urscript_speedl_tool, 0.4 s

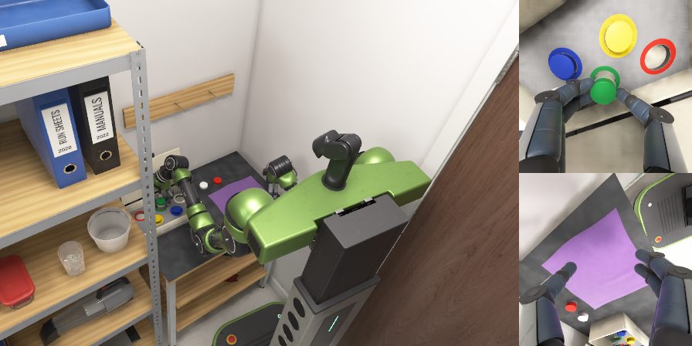R 243 1439 1265, 0 100 0, 13 0 -99, 84, tips 0 -51 146, 12 50 147, -12 50 147. L -227 1493 1197, 0 100 -1, -99 0 -11, 29, tips 0 22 145, 12 -24 146, -12 -24 147. Camera 2295, 10 72 68, 99 -14 0

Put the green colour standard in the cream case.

speedl(in_tool([0.001, 0.001, 0.000, 0.00, 0.00, 0.00]), a=5) # right
rq_move(84) # right
set_thumb([0.000, 0.000, 0.000]) # right
set_index([0.000, 0.000, 0.000]) # right
set_middle([0.000, 0.000, 0.000]) # right
speedl(in_tool([0.001, 0.001, 0.001, 0.00, 0.00, 0.00]), a=5) # left
rq_move(226) # left
set_thumb([0.000, 0.000, 0.000]) # left
set_index([0.000, 0.000, 0.000]) # left
set_middle([0.000, 0.000, 0.000]) # left
